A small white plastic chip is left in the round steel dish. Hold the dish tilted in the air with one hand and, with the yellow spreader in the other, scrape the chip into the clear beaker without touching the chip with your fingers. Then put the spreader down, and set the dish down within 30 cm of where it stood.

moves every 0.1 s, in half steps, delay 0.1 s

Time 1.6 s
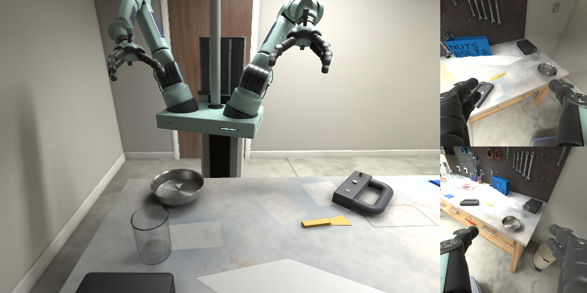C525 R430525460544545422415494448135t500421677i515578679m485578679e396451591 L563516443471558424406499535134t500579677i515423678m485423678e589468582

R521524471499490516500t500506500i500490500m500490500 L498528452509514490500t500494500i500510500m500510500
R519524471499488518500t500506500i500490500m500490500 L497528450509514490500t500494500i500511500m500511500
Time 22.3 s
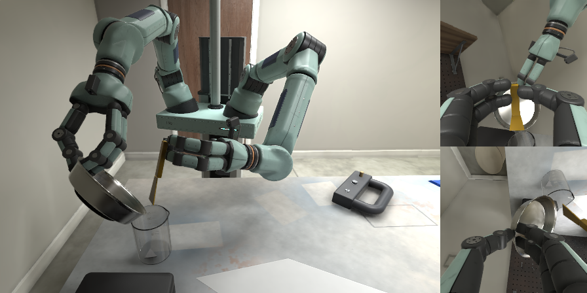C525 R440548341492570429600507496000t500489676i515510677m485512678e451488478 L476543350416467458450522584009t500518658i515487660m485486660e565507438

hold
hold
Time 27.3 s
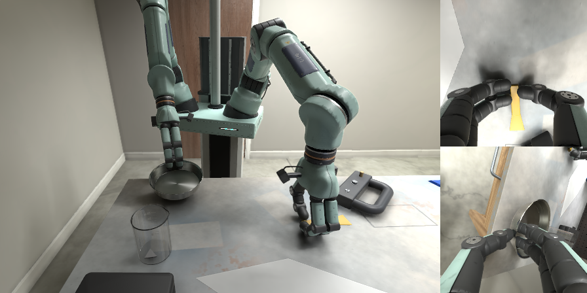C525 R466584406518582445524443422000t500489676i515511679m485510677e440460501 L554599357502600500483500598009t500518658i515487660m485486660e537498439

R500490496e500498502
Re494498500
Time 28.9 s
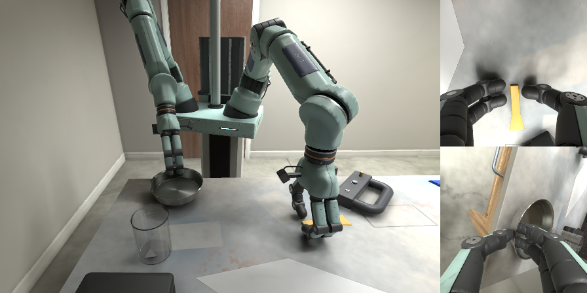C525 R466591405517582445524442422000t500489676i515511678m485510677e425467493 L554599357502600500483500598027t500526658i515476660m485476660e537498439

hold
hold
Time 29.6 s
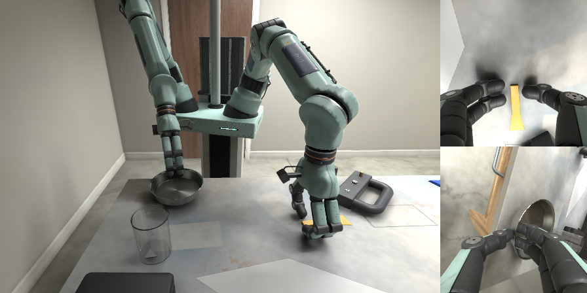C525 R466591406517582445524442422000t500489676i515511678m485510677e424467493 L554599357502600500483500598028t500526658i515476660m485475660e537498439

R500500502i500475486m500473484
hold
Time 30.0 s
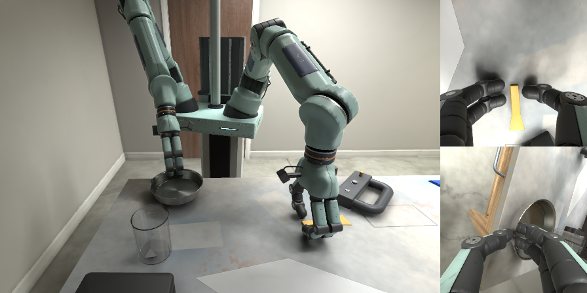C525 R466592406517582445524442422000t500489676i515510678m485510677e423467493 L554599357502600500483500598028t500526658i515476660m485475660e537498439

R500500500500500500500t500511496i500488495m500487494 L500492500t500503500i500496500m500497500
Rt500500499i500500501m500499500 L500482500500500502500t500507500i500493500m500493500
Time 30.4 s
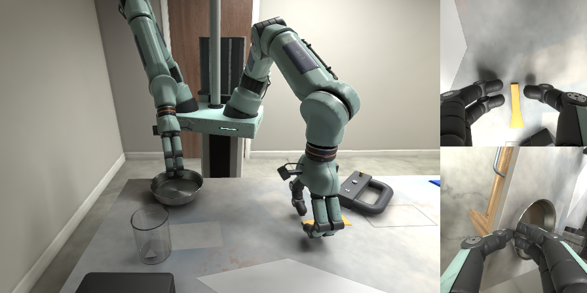C525 R466592406517582445524443422003t500487676i515512679m485511678e424467493 L554596357501600500483500598040t500532658i515469660m485469660e538497439

Rt500499500i500500499m500500499 L500462500t500509509i500491508m500491508
Ri500501499m500501499 L500456502500500502500i500494507m500494507
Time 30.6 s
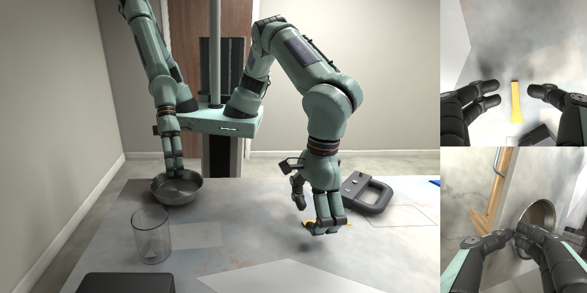C525 R466592406517582445524442422004t500486677i515513679m485512677e424467493 L554591357500600500483500598057t500540665i515461666m485461667e538495440

Rt500495499i500505499m500505499 L500452500i500497504m500497504
R500498502t500491499i500509499m500510500 L500450500t500502502
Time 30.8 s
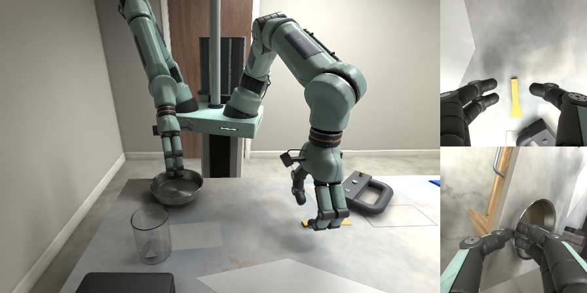C525 R466592406517582445524442422009t500484676i515515678m485515676e424467493 L554585357500600500483500598059t500541668i515459669m485459669e539493441

R498484506t500492500i500507500m500508501 L498454500
R497468510t500498500i500502500m500503501 L500460500t500500499
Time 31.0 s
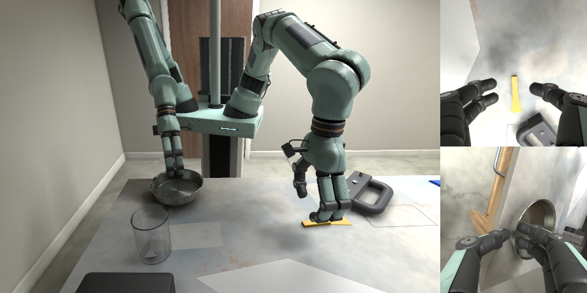C525 R466591406517582445524442422019t500479676i515520678m485520677e424466494 L554582357500600500483500598061t500543669i515459669m485459669e539491442

R495460514t500498501i500502500m500503501e526466537 L500470500
R495462514t500495501i500505501m500506501e524468535 L500482502
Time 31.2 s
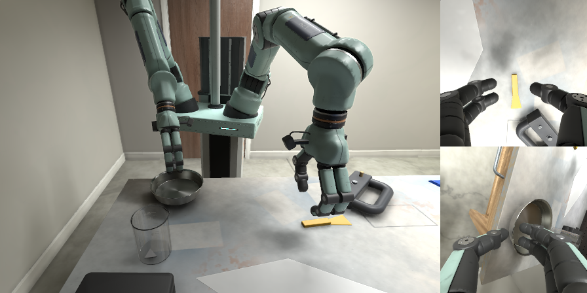C525 R465586408517582445524442422020t500478676i515520678m485521678e426463498 L554578357500600500483500598060t500542668i515459669m485459669e539491443

R495464514t500491500i500509500m500509500e520472533 L500488500
R495466514t500492500m500507500e508476532 L500488500
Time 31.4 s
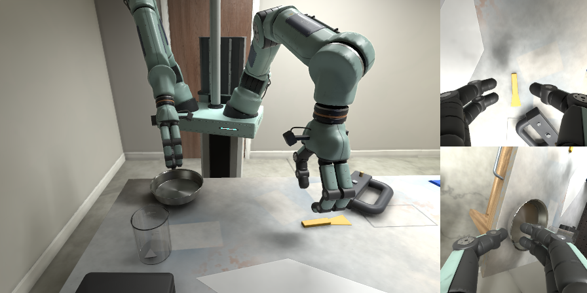C525 R464582409517582445524442422032t500472677i515526678m485527678e428459501 L554577357500600500483500598060t500542667i515459669m485459669e539490443

R493460522e476478533 L500488502
R490452535e450478543 L498488500
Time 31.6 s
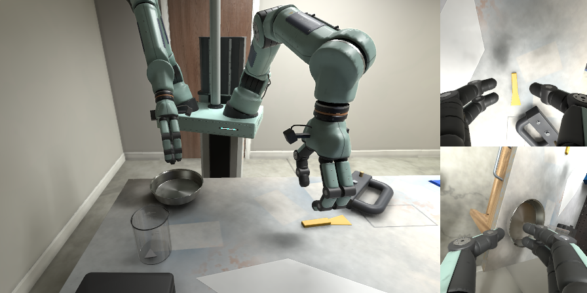C525 R464577412517582445524442422038t500469677i515529678m485529678e426457505 L554575357500600500483500598060t500542667i515459669m485459669e539490443

R488452537e450478545 L498490500
R492466530e466484536
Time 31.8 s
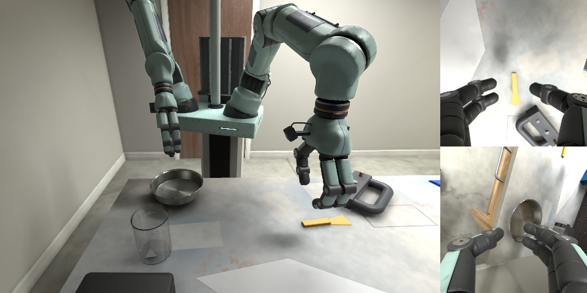C525 R462572416517582445524442422038t500469677i515529678m485529678e421454510 L554574357500600500483500599060t500542667i515459669m485459669e539490443

R497482518e481492519
Re490498506
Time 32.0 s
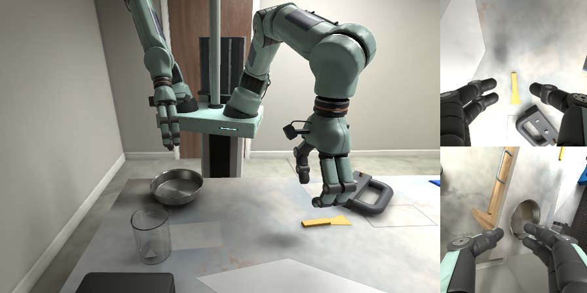C525 R462571417517582445524442422038t500469677i515529678m485529678e419453513 L554574357500600500483500598060t500542667i515459669m485459669e539490443

hold
hold
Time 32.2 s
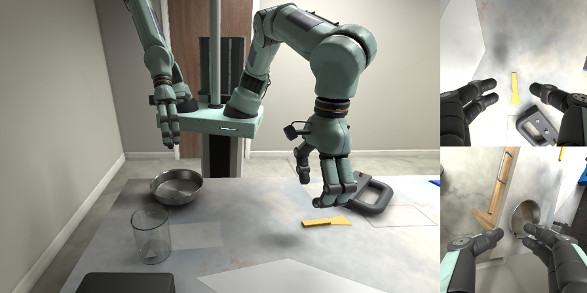C525 R462571417517582445524442422038t500469677i515529678m485529678e419453513 L554574357500600500483500598060t500542667i515459669m485459669e539490443

hold
hold
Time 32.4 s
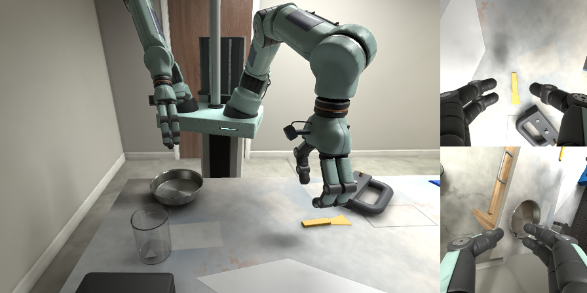C525 R462571417517582445524442422038t500469677i515529678m485529678e419453513 L554574357500600500483500598060t500542667i515459669m485459669e539489443

hold
hold
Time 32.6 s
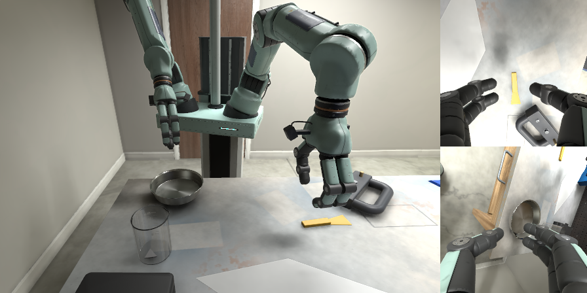C525 R462571417517582445524442422038t500469677i515529678m485529678e419453513 L554574357500600500483500598060t500542667i515459669m485459669e539489443

hold
hold
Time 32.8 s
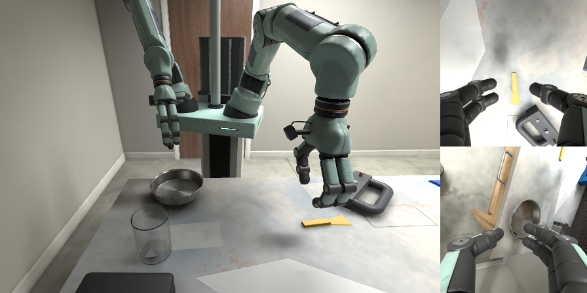C525 R462571417517582445524442422038t500469677i515529678m485529678e418453513 L554574357500600500483500598060t500542667i515459669m485459669e539489443

hold
hold
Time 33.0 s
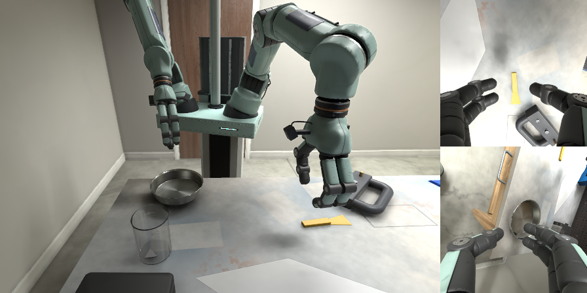C525 R462571417517582445524442422038t500469677i515529678m485529678e418453513 L554574357500600500483500598060t500542667i515459669m485459669e539489443

done
